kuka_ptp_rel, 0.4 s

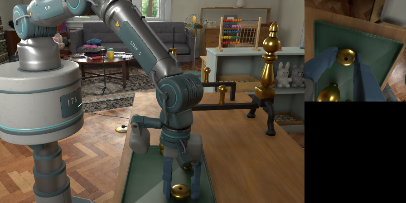R joints 29 72 56 -2 55 -129, 648 -358 16, -5 -1 -100, -98 -19 5, 47. Torso joints 247. Base. Camera 765 -894 439, -27 90 -34, 96 29 0

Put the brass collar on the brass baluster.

PTP_REL {A1 -1.19, A2 -6.11, A3 6.85, A4 0.03, A5 -0.69, A6 1.20}
GRIP(37.4)
